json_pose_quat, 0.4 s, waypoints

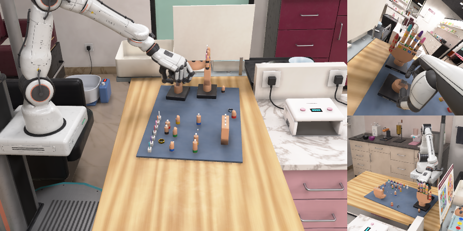R 599 276 67, 13 9 -99, 97 -20 11, 23, tips 24 34 155, 25 94 156, 9 63 90, -14 59 80, -31 59 72. Base. Camera 714 -1308 823, -8 86 -50, 100 8 -2
{"arm": {"position": [0.599, 0.276, 0.067], "rotation": [0.006, 0.770, 0.633, 0.079], "gripper": 0.023, "thumb": [0.024, 0.034, 0.155], "index": [0.025, 0.094, 0.156], "middle": [0.009, 0.063, 0.090], "ring": [-0.014, 0.059, 0.080], "little": [-0.031, 0.059, 0.072]}, "base": [0.000, 0.000, 0.000]}

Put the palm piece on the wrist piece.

{"arm": {"position": [0.616, 0.244, 0.093], "rotation": [0.007, 0.767, 0.637, 0.074], "gripper": 0.029, "thumb": [0.023, 0.031, 0.156], "index": [0.023, 0.101, 0.157], "middle": [0.009, 0.062, 0.104], "ring": [-0.014, 0.057, 0.091], "little": [-0.030, 0.056, 0.083]}}
